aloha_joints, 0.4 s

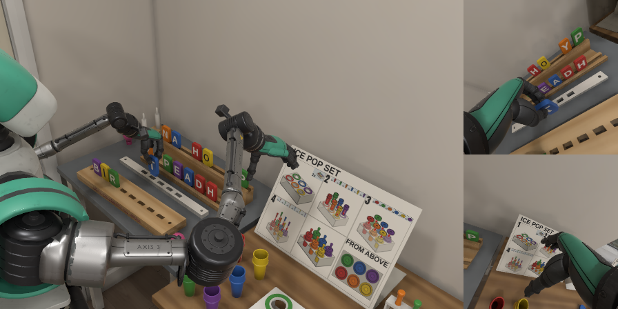R joints 78 27 -68 87 42 -75 60, 622 -52 309, 13 11 -99, 99 -4 12, 96, tips 15 -12 123, 21 106 124, 4 106 125, -13 107 122, -28 104 102. L joints 3 40 3 116 26 -80 28, 464 358 157, 0 0 -100, -97 -25 0, 7, tips 15 -35 124, 23 -57 125, 6 -57 125, -10 -43 56, -22 -42 51. Torso joints 346. Base. Camera -9 -835 993, 46 70 -54, 84 -53 2
[0.053, 0.694, 0.054, 2.025, 0.457, -1.393, 0.486, 0.07, 0.015, -0.035, 0.124, 0.023, -0.057, 0.125, 0.006, -0.057, 0.125, -0.010, -0.043, 0.056, -0.022, -0.042, 0.051, 1.358, 0.473, -1.184, 1.510, 0.736, -1.310, 1.043, 1.00, 0.015, -0.012, 0.123, 0.021, 0.106, 0.124, 0.004, 0.106, 0.125, -0.013, 0.107, 0.122, -0.028, 0.104, 0.102, 0.346, 0.000, 0.000, 0.000]

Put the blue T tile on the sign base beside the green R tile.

[-0.314, 0.689, 0.360, 2.145, 0.559, -1.284, 0.381, 0.00, 0.017, -0.050, 0.119, 0.022, -0.050, 0.122, 0.006, -0.052, 0.122, -0.011, -0.043, 0.056, -0.021, -0.042, 0.051, 1.358, 0.473, -1.184, 1.509, 0.736, -1.309, 1.042, 1.00, 0.015, -0.012, 0.123, 0.021, 0.106, 0.124, 0.004, 0.106, 0.125, -0.013, 0.107, 0.122, -0.028, 0.104, 0.102, 0.346, 0.000, 0.000, 0.000]
